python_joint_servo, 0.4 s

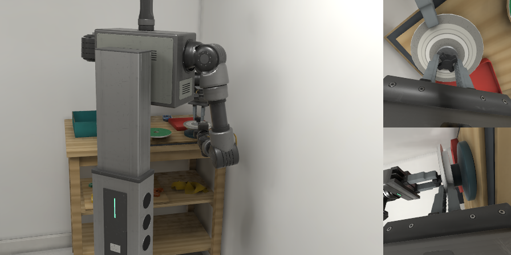R joints -1 14 -37 97 8 1 -79, 522 -54 66, 87 50 0, 0 0 -100, 6. L joints 86 -12 -109 47 -74 10 149, 588 -14 102, 0 0 -100, 5 100 0, 32. Torso joints 848. Base. Camera -1404 -827 651, 89 38 -27, 40 -91 4
right.servo_j([-0.016, 0.243, -0.652, 1.690, 0.145, 0.017, -1.387])
right.gripper.move(0.006)
left.servo_j([1.505, -0.206, -1.911, 0.828, -1.285, 0.170, 2.592])
left.gripper.move(0.032)
torso.move(0.848)
base.move(0.000, 0.000, 0.000)

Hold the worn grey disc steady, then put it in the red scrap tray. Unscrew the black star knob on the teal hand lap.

right.servo_j([-0.017, 0.243, -0.653, 1.689, 0.146, 0.020, -1.389])
right.gripper.move(0.000)
left.servo_j([1.508, -0.206, -1.908, 0.828, -1.290, 0.171, 2.595])
left.gripper.move(0.052)
